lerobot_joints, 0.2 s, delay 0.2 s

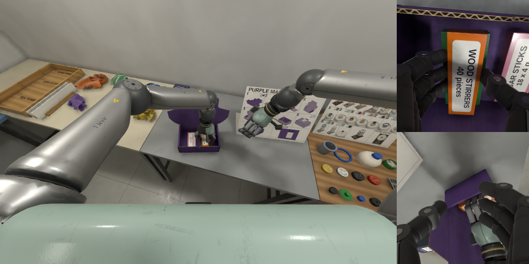R joints 108 58 -124 110 -50 13 -11, 513 -238 1013, 8 37 -93, -90 43 10, 40, tips 0 -29 145, 23 28 147, 0 28 147, -23 28 146. L joints 83 -3 -115 65 -64 3 71, 540 -41 866, 0 -1 -100, -1 100 -1, 36, tips 0 28 145, 23 -25 146, 0 -25 147, -23 -24 147. Torso joints 837. Base. Head 0 56. Camera 128 -3 1551, 56 0 -83, 0 -100 0
{"right_j1.pos": 108.5, "right_j2.pos": 57.8, "right_j3.pos": -124.2, "right_j4.pos": 109.8, "right_j5.pos": -49.7, "right_j6.pos": 13.0, "right_j7.pos": -10.7, "right_grip.pos": 32, "right_thumb_x.pos": 0.0, "right_thumb_y.pos": -29.4, "right_thumb_z.pos": 144.8, "right_index_x.pos": 23.0, "right_index_y.pos": 27.9, "right_index_z.pos": 146.5, "right_middle_x.pos": 0.0, "right_middle_y.pos": 28.1, "right_middle_z.pos": 146.5, "right_ring_x.pos": -23.0, "right_ring_y.pos": 27.9, "right_ring_z.pos": 146.5, "left_j1.pos": 82.7, "left_j2.pos": -3.0, "left_j3.pos": -114.5, "left_j4.pos": 65.2, "left_j5.pos": -64.4, "left_j6.pos": 3.3, "left_j7.pos": 71.2, "left_grip.pos": 28, "left_thumb_x.pos": 0.0, "left_thumb_y.pos": 28.5, "left_thumb_z.pos": 144.8, "left_index_x.pos": 23.0, "left_index_y.pos": -25.1, "left_index_z.pos": 146.4, "left_middle_x.pos": 0.0, "left_middle_y.pos": -24.7, "left_middle_z.pos": 146.5, "left_ring_x.pos": -23.0, "left_ring_y.pos": -24.1, "left_ring_z.pos": 146.7, "t1.pos": 837.1, "forward.pos": 0.0, "left.pos": 0.0, "turn_left.pos": 0.0, "pan.pos": 0.2, "tilt.pos": 55.9}

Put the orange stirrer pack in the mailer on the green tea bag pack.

{"right_j1.pos": 108.4, "right_j2.pos": 57.7, "right_j3.pos": -124.2, "right_j4.pos": 109.7, "right_j5.pos": -49.7, "right_j6.pos": 13.1, "right_j7.pos": -10.8, "right_grip.pos": 31, "right_thumb_x.pos": 0.0, "right_thumb_y.pos": -29.6, "right_thumb_z.pos": 144.9, "right_index_x.pos": 23.0, "right_index_y.pos": 26.9, "right_index_z.pos": 146.1, "right_middle_x.pos": 0.0, "right_middle_y.pos": 27.1, "right_middle_z.pos": 146.1, "right_ring_x.pos": -23.0, "right_ring_y.pos": 27.2, "right_ring_z.pos": 146.0, "left_j1.pos": 82.2, "left_j2.pos": -3.2, "left_j3.pos": -114.8, "left_j4.pos": 64.4, "left_j5.pos": -63.9, "left_j6.pos": 3.2, "left_j7.pos": 70.8, "left_grip.pos": 33, "left_thumb_x.pos": 0.0, "left_thumb_y.pos": 32.2, "left_thumb_z.pos": 145.0, "left_index_x.pos": 23.0, "left_index_y.pos": -28.6, "left_index_z.pos": 146.5, "left_middle_x.pos": 0.0, "left_middle_y.pos": -28.5, "left_middle_z.pos": 146.5, "left_ring_x.pos": -23.0, "left_ring_y.pos": -27.8, "left_ring_z.pos": 146.6, "t1.pos": 837.0, "forward.pos": -0.1, "left.pos": 0.0, "turn_left.pos": 0.0, "pan.pos": 0.1, "tilt.pos": 55.9}
